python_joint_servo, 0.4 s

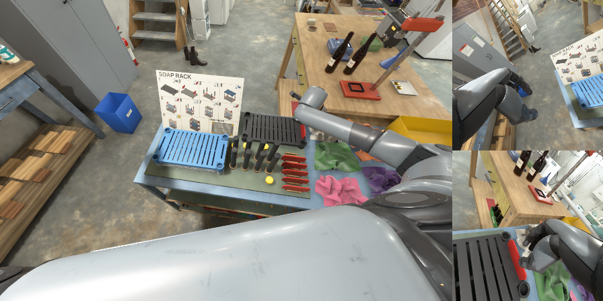R joints 23 67 -44 93 29 -77 104, 567 -494 131, 1 -2 -100, 38 -92 2, 25, tips 17 26 124, 25 68 125, 6 67 125, -13 41 67. L joints 19 80 27 122 83 -103 32, 466 387 549, 0 0 -100, -100 0 0, 20, tips 17 -21 123, 26 -71 125, 6 -44 75, -13 -40 67. Torso joints 767. Base. Head -10 59. Camera 117 -12 706, 51 -9 -86, -17 -99 0
right.servo_j([0.406, 1.176, -0.772, 1.616, 0.508, -1.348, 1.815])
right.gripper.move(0.025)
right.move_thumb(0.017, 0.026, 0.124)
right.move_index(0.025, 0.068, 0.125)
right.move_middle(0.006, 0.067, 0.125)
right.move_ring(-0.013, 0.041, 0.067)
left.servo_j([0.336, 1.388, 0.463, 2.134, 1.453, -1.799, 0.564])
left.gripper.move(0.020)
left.move_thumb(0.017, -0.021, 0.123)
left.move_index(0.026, -0.071, 0.125)
left.move_middle(0.006, -0.044, 0.075)
left.move_ring(-0.013, -0.040, 0.067)
torso.move(0.767)
base.move(0.000, 0.000, 0.000)
head.move(-0.169, 1.028)

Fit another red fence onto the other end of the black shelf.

right.servo_j([0.219, 1.345, -0.740, 1.847, 0.466, -1.139, 1.718])
right.move_index(0.026, 0.068, 0.125)
head.move(-0.166, 1.026)
